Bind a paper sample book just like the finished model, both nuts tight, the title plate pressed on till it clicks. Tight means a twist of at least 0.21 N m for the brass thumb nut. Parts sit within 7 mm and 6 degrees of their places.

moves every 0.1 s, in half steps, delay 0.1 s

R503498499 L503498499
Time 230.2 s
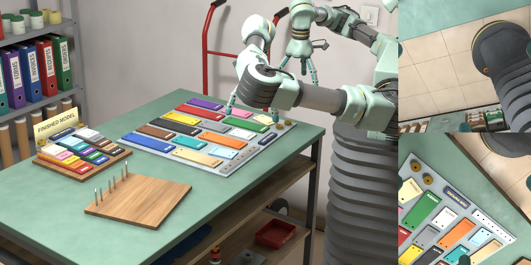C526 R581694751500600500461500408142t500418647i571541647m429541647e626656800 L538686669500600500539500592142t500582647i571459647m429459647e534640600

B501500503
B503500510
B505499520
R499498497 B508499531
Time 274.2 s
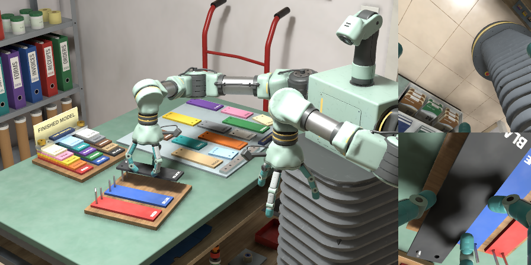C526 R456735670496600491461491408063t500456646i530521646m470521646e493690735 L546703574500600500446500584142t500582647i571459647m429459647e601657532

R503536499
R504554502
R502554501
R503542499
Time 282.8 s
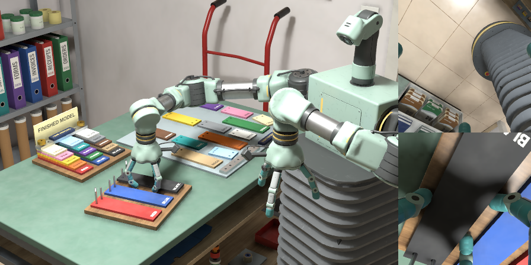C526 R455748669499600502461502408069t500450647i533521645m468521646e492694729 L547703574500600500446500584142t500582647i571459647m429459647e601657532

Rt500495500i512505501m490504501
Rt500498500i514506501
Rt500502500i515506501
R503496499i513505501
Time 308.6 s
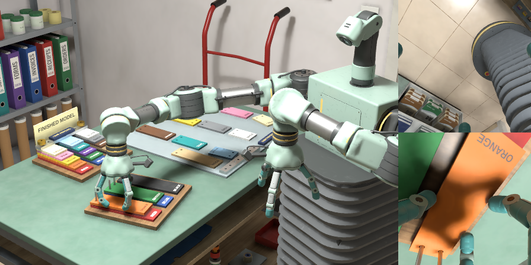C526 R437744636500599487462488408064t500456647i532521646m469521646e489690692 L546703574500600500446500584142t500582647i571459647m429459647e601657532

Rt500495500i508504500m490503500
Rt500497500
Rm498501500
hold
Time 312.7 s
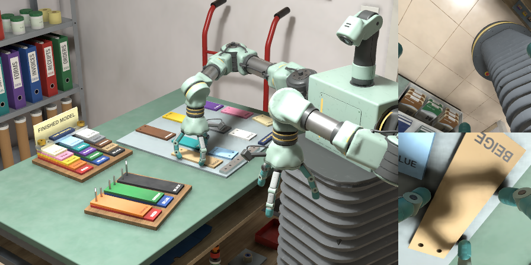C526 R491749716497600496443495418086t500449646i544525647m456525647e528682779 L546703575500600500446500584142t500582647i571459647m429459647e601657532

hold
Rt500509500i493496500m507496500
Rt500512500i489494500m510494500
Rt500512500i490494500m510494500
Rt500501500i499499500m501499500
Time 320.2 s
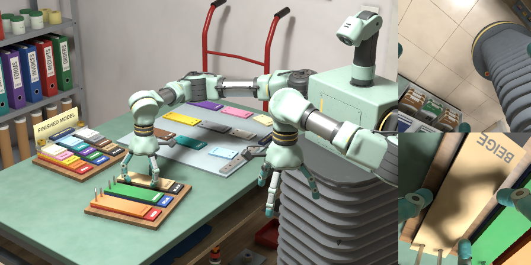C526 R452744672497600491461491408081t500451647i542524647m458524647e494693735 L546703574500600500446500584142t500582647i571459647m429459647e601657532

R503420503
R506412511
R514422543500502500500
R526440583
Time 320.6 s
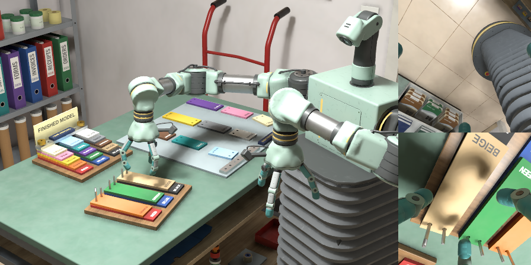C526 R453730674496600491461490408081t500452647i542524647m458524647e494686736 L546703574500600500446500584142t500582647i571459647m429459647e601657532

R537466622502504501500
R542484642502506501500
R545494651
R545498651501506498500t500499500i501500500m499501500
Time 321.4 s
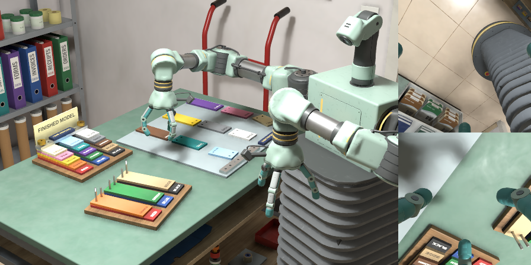C526 R467726723496600492455491411082t500451647i543524647m457525647e521682774 L546703575500600500446500584142t500582647i571459647m429459647e601657532

R545496649503506499500
R545496651501506498500
R545496651501506498500
R545498651503506499500t500499500m499500500
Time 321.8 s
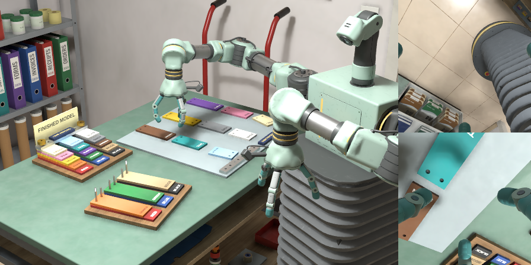C526 R474726750496600493452492413083t500451647i543525647m457525647e539678786 L546703575500600500446500584142t500582647i571459647m429459647e601657532

R545498651e581488534
R547498650503506499500
R545496649
R545496649503506499500t500499500m499501500
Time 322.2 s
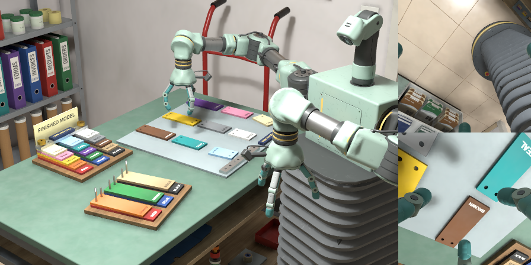C526 R482726776497600494449493414084t500450647i543525647m457525647e553676791 L546703575500600500446500584142t500582647i571459647m429459647e601657532

R545496651502506501500
R545496651502506501500e534490508
R545496651502506501500
R545496649503506499500i501501500
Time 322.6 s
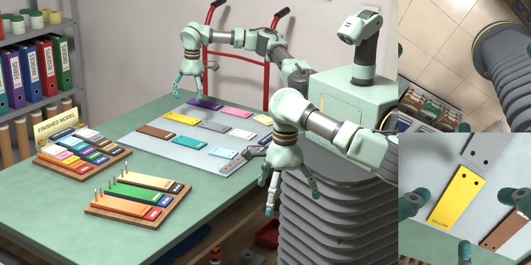C526 R490726803496600494447493416085t500449647i543525647m456525647e561673793 L546703575500600500446500584142t500582647i571459647m429459647e601657532

R545496649503506499500
R543500644503506499500
R537520622
R528544592504504500500
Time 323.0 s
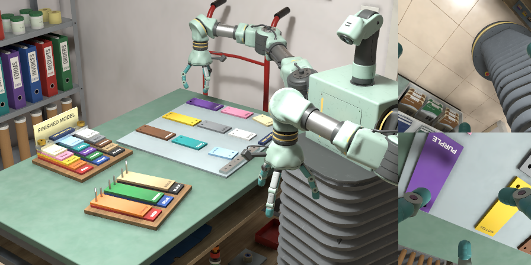C526 R497727829497600494444493418086t500449647i544525647m456525647e557671792 L546703575500600500446500584142t500582647i571459647m429459647e601657532

R517564553
R506566522
R503546503
R501520498
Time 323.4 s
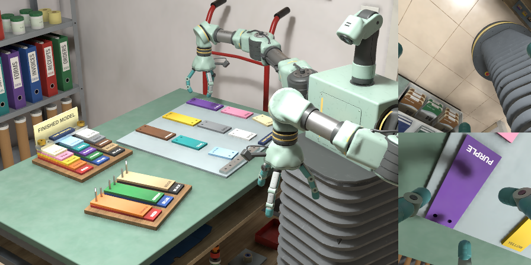C526 R499738835497600496443495418086t500449647i544526647m456525647e554677791 L546703575500600500446500584142t500582647i571459647m429459647e601657532

hold
hold
hold
R502520496e497520501
R501540492
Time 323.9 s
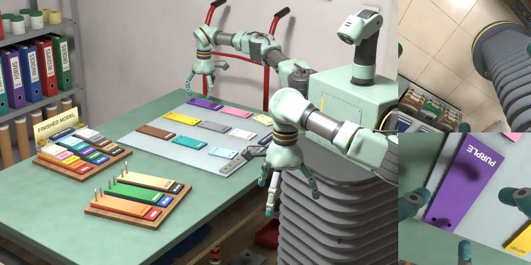C526 R499739835497600496443495418086t500449647i544526647m456525647e554678791 L546703574500600500446500584142t500582647i571459647m429459647e601657532

R499554491
R502546496
R503532499
R503516499
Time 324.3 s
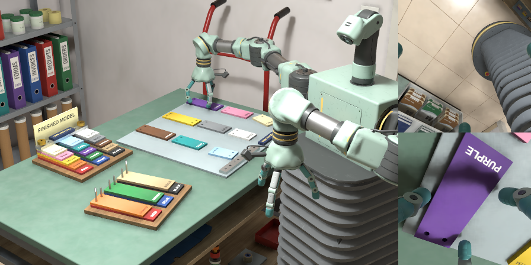C526 R498748835497600496443495418086t500449647i544526647m456525647e554683792 L546703575500600500446500584142t500582647i571459647m429459647e601657532

hold
hold
hold
R503498499t500504500i497498500m504498500
Rt500512500i490494500m510494500
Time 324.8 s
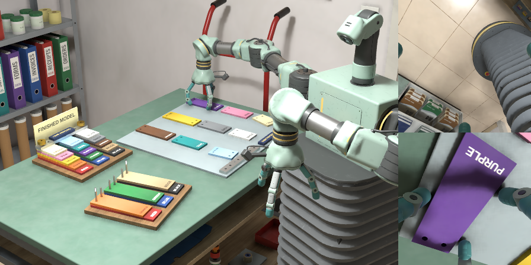C526 R498749835497600496443495418085t500449646i544525647m457525647e554683792 L546703574500600500446500584142t500582647i571459647m429459647e601657532

Rt500512500i490494500m510494500
Rt500512500i490494500m509494500
Rt500502499i498498499m502498499
Rt500505498i495496498m505496498
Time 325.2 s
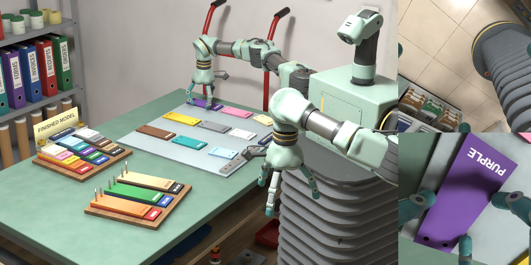C526 R499749835497600497443495418069t500455647i535522647m465522647e554683792 L547703574500600500446500584142t500582647i571459647m429459647e601657532

Rt500508498i493495498m507495498
hold
Rt500511499i493494499m507494499
hold
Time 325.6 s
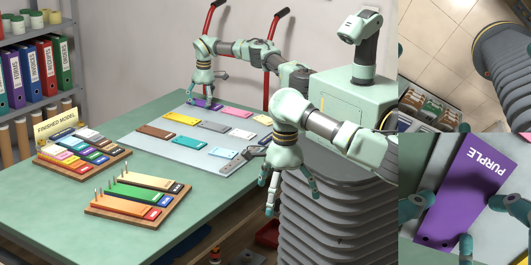C526 R498749834497600496443495418063t500455646i530520646m469520645e554683792 L547703575500600500446500584142t500582647i571459647m429459647e601657532

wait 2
R503494499
R503486499t500509499i498496500m502496500
R503462499t500508499i499496500
R503436499i500496499m500496499
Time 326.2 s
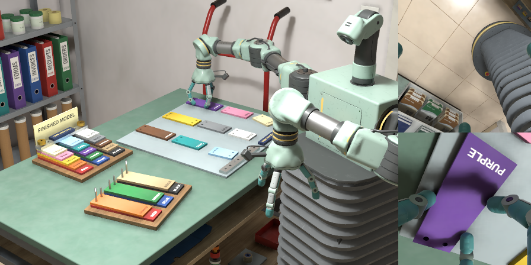C526 R498748834497600496443495418062t500456647i529521646m471521646e554682792 L546703575501600500446500584142t500582647i571459647m429459647e601657532

R503414497t500507499i501496499m500496499
R501408492
R494412469499498502500t500506499i501497500
R484422441m499496500e518468503
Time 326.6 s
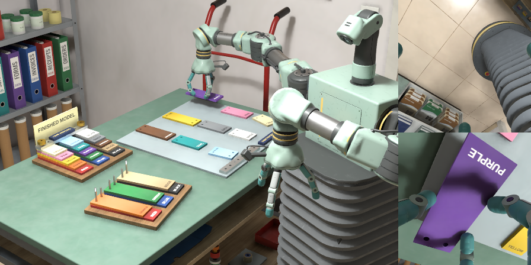C526 R498734834497600496443495418062t500456647i530521645m470521646e555674792 L547703574500600500446500584142t500582647i571459647m429459647e601657532

R471446399497496501500e528484505
R460472368498496499500e520500504
R456490347498494499500m500497500e507510503
R452496341497494501500
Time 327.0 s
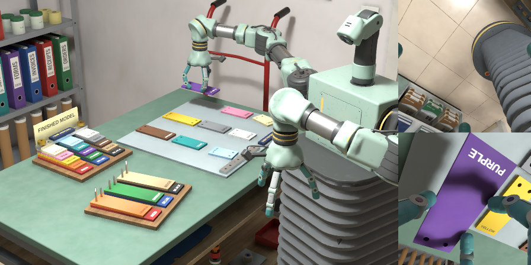C526 R493726816497600496444495417062t500456647i530521646m470521646e560672792 L547703575500600500446500584142t500582647i571459647m429459647e601657532

R452498341497494501500
R452498341497494501500
R454498342
R454496342497496501500
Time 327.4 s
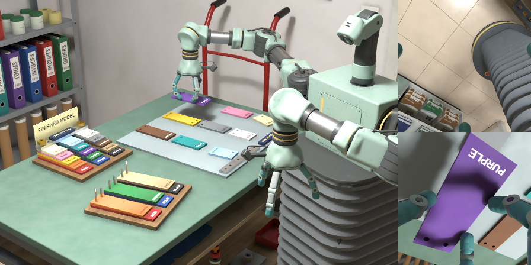C526 R484726789497600495447494415062t500456647i530521646m470521646e555674791 L546703575500600500446500584142t500582647i571459647m429459647e601657532

R453496343497494501500e421524475
R453496343497494501500
R451496343497494501500
R454498342497496501500
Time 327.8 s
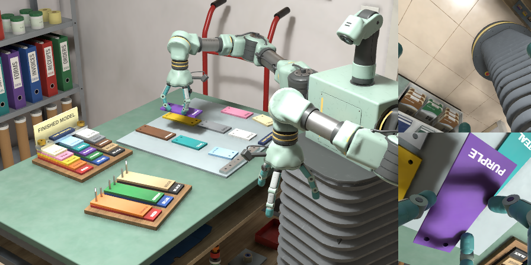C526 R475726761496600494450493414062t500456646i530521646m470521646e541678787 L546703575500600500446500584142t500582647i571459647m429459647e601656532

R454498342497494501500
R454496342
R453496343499494502500
R453496343499494502500
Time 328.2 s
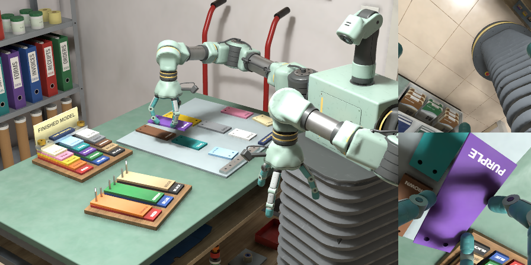C526 R466726733496600493453493412062t500456646i530521646m470521646e522681775 L546703574500600500446500584142t500582647i571459647m429459647e601656532

R453496343
R454496342497494501500
R454496342
R454496342497494501500
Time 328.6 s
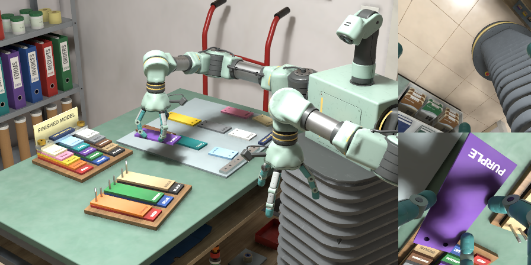C526 R457726706496600493456492411062t500456646i530521646m470521646e505683757 L546703574500600500446500584142t500582647i571459647m429459647e601656532

R453496343499494502500
R453496343499494502500
R455496344499494502500
R458498348
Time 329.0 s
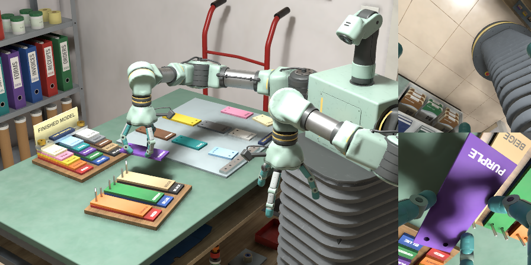C526 R448726678497600492459492409062t500456646i530521646m470521646e492684733 L546703574500600500446500584142t500582647i571459647m429459647e601656532

R463510372499496502500
R472522401
R486536446
R496538479
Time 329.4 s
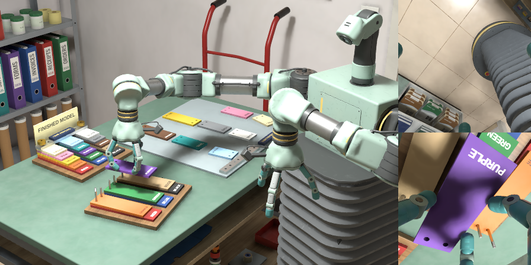C526 R441729656497600492461492408062t500456646i530521646m470521646e488684713 L546703574500600500446500584142t500582647i571459647m429459647e601656532

R501526498
hold
hold
hold
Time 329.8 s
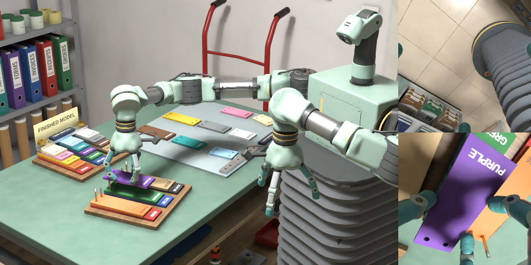C526 R441733655496600492461491409062t500456646i530521646m470521646e488687713 L546703575500600500446500584142t500582647i571459647m429459647e601656532

R504498502497498501500
R504500502
R503502503
R504504502
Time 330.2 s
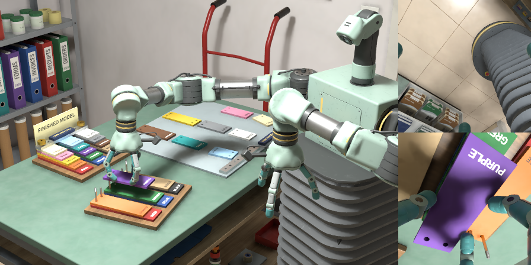C526 R441734655496599491461490408062t500456646i530521646m470521646e488687714 L546703574500600500446500584142t500582647i571459647m429459647e601656532

R504504502
R504504500
R503502499
hold
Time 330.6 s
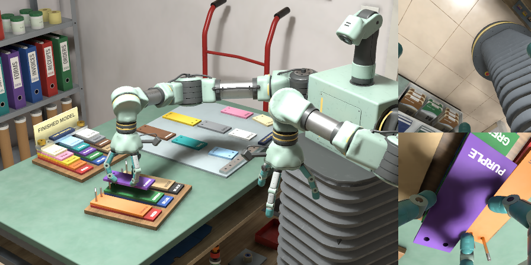C526 R441735655496599491461490408062t500456646i530521646m470521646e488688714 L546703574500600500446500584142t500582647i571459647m429459647e601656532

hold
hold
R504508502
R504518502
R504530502
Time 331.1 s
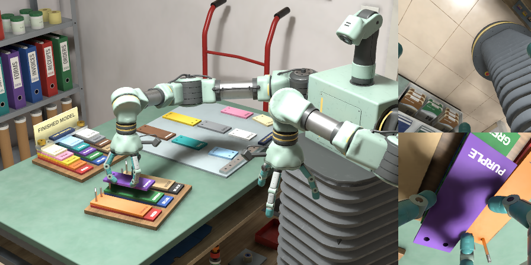C526 R441737655496599491461490408062t500456646i530521646m470521646e489689714 L546703574500600500446500584142t500582647i571459647m429459647e601656532

R502528501
R503524499
R503514499498500499500i501497500m499497500
R504506500t500503500i503498500m497498500
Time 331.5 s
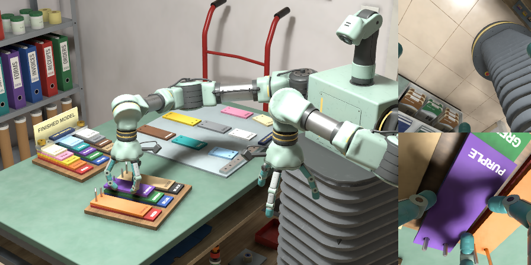C526 R441742655496599490461490408063t500456646i530521646m470521646e489692714 L546703574500600500446500584142t500582647i571459647m429459647e601656532

R504502502t500499500i508501501m492501501
R504500502t500496500i511502501m489503501
Rt500496500i510503500m490503500
hold
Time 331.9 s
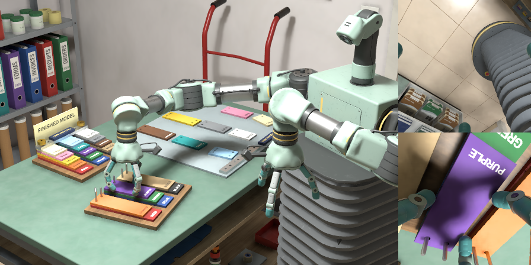C526 R441742655497599490461489408077t500453647i540523647m460523647e489693715 L546703574500600500446500584142t500582647i571459647m429459647e601656532

Rt500499500i502501500m498501500
hold
R503492499
R503470499
R504442502
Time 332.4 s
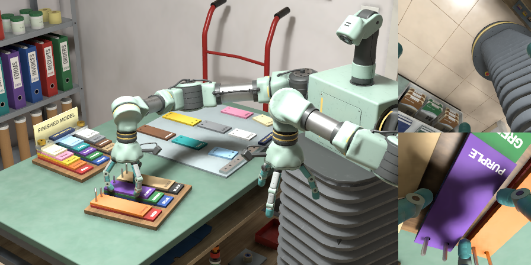C526 R441741655497599490461489408081t500452647i542524647m458524647e489692714 L546703574500600500446500584142t500582647i571459647m429459647e601656532

R504418506500496500500
R507410520502488501500
R512426559502464501500
R519450604502438501500m499500500
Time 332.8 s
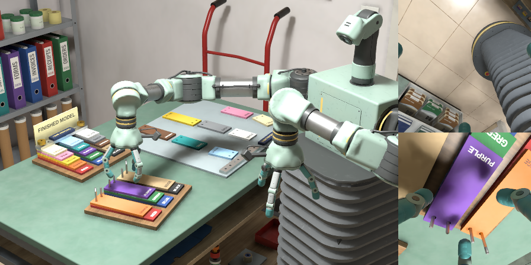C526 R442728658497599490468490406081t500452647i542524647m458524647e489683717 L547703574500600500446500584142t500582647i571459647m429459647e601656532

R526476639500416500500
R529490653501406498500
R529496658503402499500
R530496656503402499500t500499500i501501500
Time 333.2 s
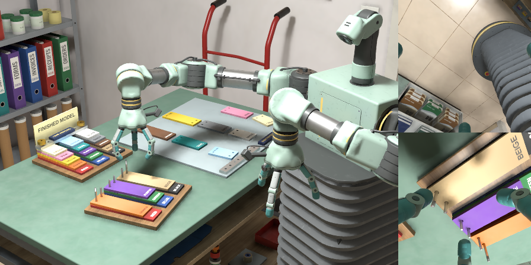C526 R446725684502600491521490403081t500452647i542524647m458524647e494679738 L546703575500600500446500584142t500582647i571459647m429459647e601656532

R530496654502402501500
R532498655502402501500
R532498657502402501500
R532496657502402501500t500499500i501500500m499501500
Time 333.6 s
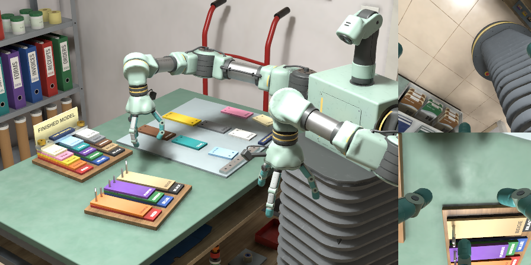C526 R451725711506600494572492431082t500451647i543525647m458524647e504677756 L546703574500600500446500584142t500582647i571459647m429459647e601656532

R530496656502402501500
R530496654501402503500
R530498654501400503500
R530496654501400503500t500499500i501501500
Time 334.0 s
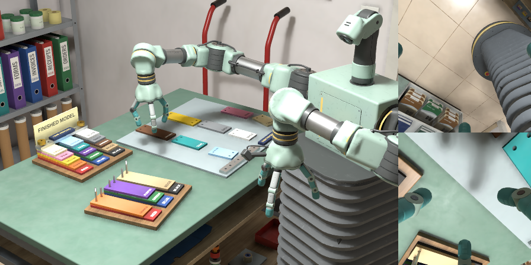C526 R456725739507600498598493482084t500450647i543525647m457525647e516678769 L546703575500600500446500584142t500582647i571459647m429459647e601656532

R530496656501400503500
R530496656501402503500
R532496657502402501500
R532496655502402501500t500499500m499501500
